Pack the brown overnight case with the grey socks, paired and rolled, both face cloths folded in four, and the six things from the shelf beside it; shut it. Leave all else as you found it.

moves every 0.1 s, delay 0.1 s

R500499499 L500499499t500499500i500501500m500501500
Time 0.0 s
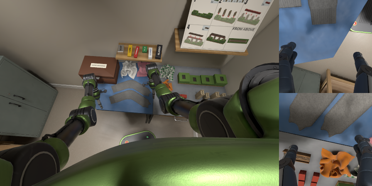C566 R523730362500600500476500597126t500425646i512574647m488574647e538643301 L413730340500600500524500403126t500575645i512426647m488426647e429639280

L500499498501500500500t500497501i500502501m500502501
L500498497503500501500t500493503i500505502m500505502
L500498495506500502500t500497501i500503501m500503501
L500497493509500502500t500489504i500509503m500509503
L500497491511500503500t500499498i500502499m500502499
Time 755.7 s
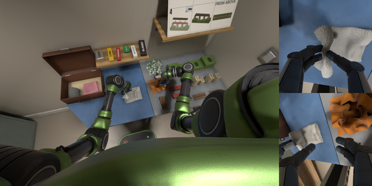C565 R535696357450587501587550498047t500468645i512531647m488531647e555654272 L472714344488599505597510523005t500509641i512488645m488488645e446653251

L531509507498499504500t500482491
L529514507497499503500
L526519506497500502500
L521522505497500499500
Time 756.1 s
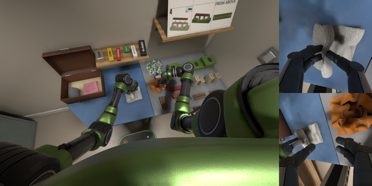C565 R535696357450587501587550498047t500468645i512531647m488531647e554654272 L482718346484599501596516524004t500509641i512488645m488488645e450651258

L516523503497500495500t500482491
L510521502498500493500
R499499499 L506517501499500493500
L503510500500500495500
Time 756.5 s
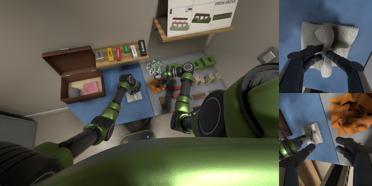C565 R535696357450587501587550498047t500468645i512531647m488531647e554654272 L488726348488599497597512523004t500509641i512488645m488488645e453648264

L501504499
hold
Lt500481490
hold
L499500499
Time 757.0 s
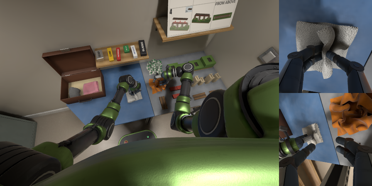C565 R535696357450587501587550498047t500468645i512531647m488531647e554654272 L489728348491600498597509523004t500509641i512488645m488488645e453648265

L500500499500500499500t500483492i500516493m500516493
Lt500493498i500508497m500508497
L501500499501500498500t500507503i500497501m500497501
L502500500t500511503i500493501m500493501
L502500500501500498500t500514503i500489501m500490501
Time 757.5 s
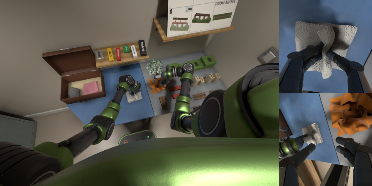C565 R535696357450587501587550498047t500468645i512531647m488531647e554654272 L489728348492600498597508523007t500511643i512487646m488487646e453648265

L502500500500500498500t500513503
L502499499500500498500t500509501i500493500m500493500
L503499500501500498500t500503500i500496500m500496500
L503499500501500498500t500503499i500495500m500494500
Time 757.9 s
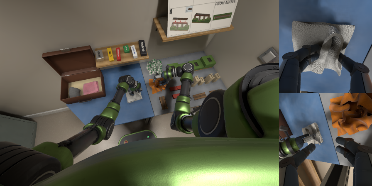C565 R535696357450587501587550498047t500468645i512531647m488531647e554654272 L490728348495600498597506523031t500526646i512478646m488478646e453648265

L503499500501500498500m500496500
L502499499501500498500t500504500i500495500m500495500
L502499500i500496500
L503500500501500498500t500505500i500494500m500494500
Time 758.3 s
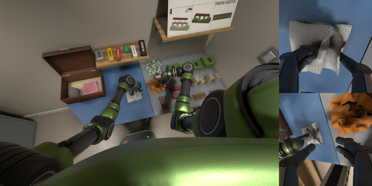C565 R535696357450587501587550498047t500468645i512531647m488531647e554654272 L491728349497600499597503523039t500529645i512473646m488473646e453648265

L503499500
L503499499t500506500i500494500m500494500
L503499499500500499500t500504500m500495500
L503499500500500498500t500505500i500494500m500494500
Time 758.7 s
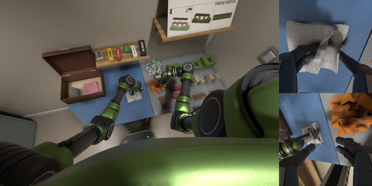C565 R535696357450587501587550498047t500468645i512531647m488531647e555654272 L492728349498600500597502523049t500534645i512468646m488468646e453648265

L503499500t500504500m500495500
L502499500m500496500
Lm500498500
hold
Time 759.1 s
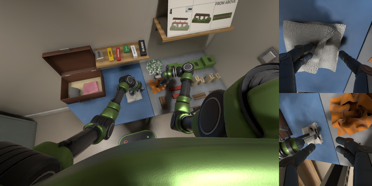C565 R535696357450587501587550498047t500468645i512531647m488531647e554654272 L494728349500600500597500523059t500539645i512463646m488462646e453648265

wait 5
L499499498
hold
hold
hold
L496497498501500499500
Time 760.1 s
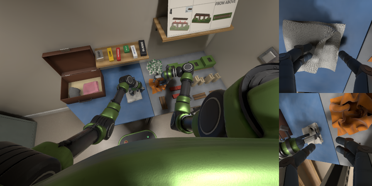C565 R535696357450587501587550498047t500468645i512531647m488531647e554654272 L494727349500600500597500523060t500539645i512462646m488462646e453648265

L493495497501500498500
L489494495501500497500
L486494494501500497500t500499500i500501500m500501500
L486497489t500496500i500503500m500503500
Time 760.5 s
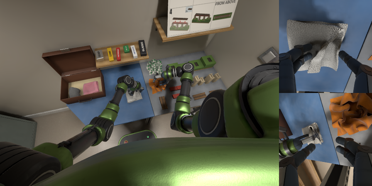C565 R535696357450587501587550498047t500468645i512531647m488531647e554654272 L491726348502600501597498523060t500539645i512462646m488462646e452649263

L489500486t500492499i500506500m500506500
L499503488t500498500i500502500m500502500
L509503494t500495500i500505500m500505500
L517502500t500491498i500508499m500508499
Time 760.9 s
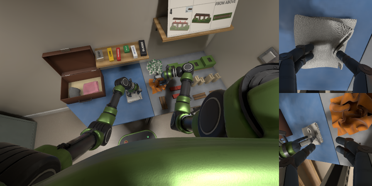C566 R535695362450587501587550499047t500468645i512531647m488531647e555653277 L489726350504600501597496524052t500534645i512466646m488465646e450650263

L520501503t500490498
L522500505i500507499m500507499
L522499505t500497500
L521499504t500501501i500501500m500501500
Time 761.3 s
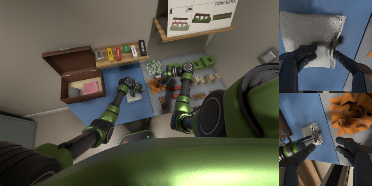C565 R535696357450587501587550498047t500468645i512531647m488531647e554654272 L496727346503600501597497523035t500525643i512474646m488473645e452650261

L518498504t500505502i500497501m500497501
L512495504t500507502i500495501m500495501
L506490503i500495501
L502486502
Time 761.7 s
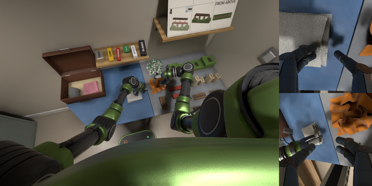C565 R535696357450587501587550498047t500468645i512531647m488531647e554654272 L502726348503600501597497523042t500530645i512471646m488471646e455648264

L500486501
L499490500
hold
hold
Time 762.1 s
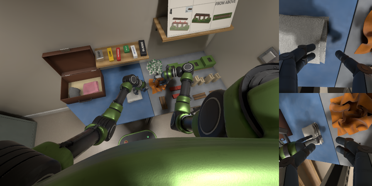C565 R535696357450587501587550498047t500468645i512531647m488531647e554654272 L502722348503600501597496523045t500532646i512469647m488469646e455648264

L500499499
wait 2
L494497498500500499500
L488494497i500501500m500501500
L479492496501500498500
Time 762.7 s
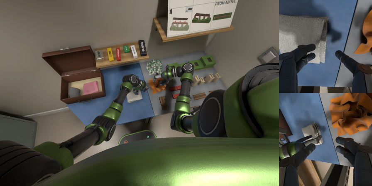C565 R535696357450587501587550498047t500468645i512531647m488531647e554654272 L502722348504600501597496523045t500532646i512469647m488469646e455648264

L472492495501500497500
L466494494501500496500
L461497494501500496500
L458501493501500496500
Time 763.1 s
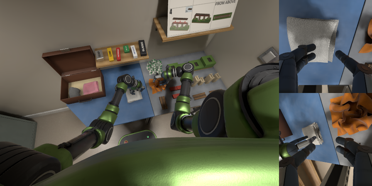C565 R535696357450587501587550498047t500468645i512531647m488531647e554654272 L494720347507600502597493523045t500532646i512470647m488470646e451650260

L458503493501500496500
L462505493501500496500
L468508493501500496500
L478515495
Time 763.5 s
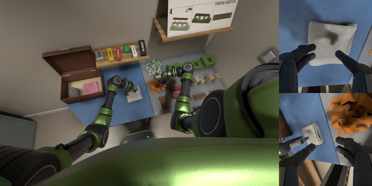C565 R535696357450587501587550498047t500468645i512531647m488531647e555654272 L480720345512599503597488523045t500532646i512470647m488470646e446652255

L487523496
L494525497
L498521498
L500512499
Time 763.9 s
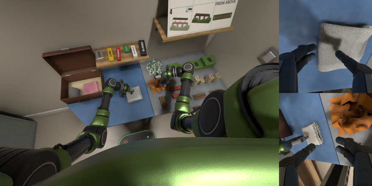C566 R535695362450587501587550499047t500468645i512531647m488531647e555653278 L474726349514599504596485524045t500532646i512470647m488470646e445652259

hold
hold
hold
hold
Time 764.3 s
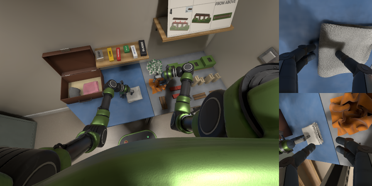C565 R535696357450587501587550498047t500468645i512531647m488531647e555654272 L474730344514599504596485523044t500531646i512470647m488470646e444652255

L499501499
L500502499t500499500
hold
L500501499
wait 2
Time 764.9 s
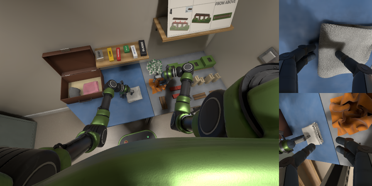C565 R535696357450587501587550498047t500468645i512531647m488531647e555654272 L474730344514599504596485523044t500531646i512470647m488470646e444652256

L499502499t500501500
hold
hold
L500501499
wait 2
Lt500498500i500502500m500501500
L501501499t500492498i500507499m500506499
Lt500499500i500501500m500501500
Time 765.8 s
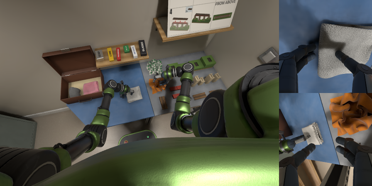C566 R535695362450587501587550499047t500468645i512531647m488531647e555653278 L474730349515599504596485524043t500531645i512471647m488470646e445651260

L502501500t500490498i500507499m500507499
L502501499t500499501i500502501m500502501
L502501499t500497501i500503500m500503501
L502501499t500498501i500503500m500504500
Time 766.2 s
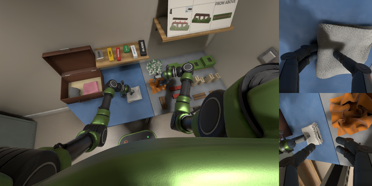C565 R535696357450587501587550498047t500468645i512531647m488531647e555654272 L475731345514599504596485523033t500526644i512476646m488475646e444652256

L502501499t500497501i500503500m500504500
L502501499t500490498i500509498m500509498
L502501499t500480492i500517494m500516494
L502502499t500472487i500523491m500522491
